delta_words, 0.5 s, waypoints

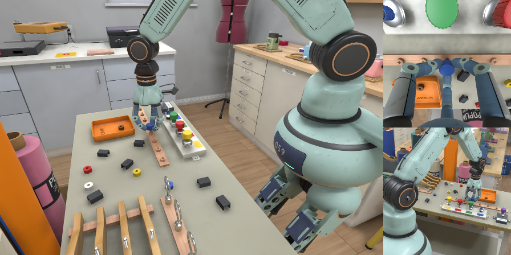R -136 370 658, -1 100 0, -15 0 -99, 21, tips 0 -18 146, 16 9 146, -16 9 146. Base. Camera 412, 0 50 87, 100 -1 0

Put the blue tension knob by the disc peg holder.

R right 1 down 12 away 1 tipaway 0 close 15t500513494i482491490m520490489 B500500500
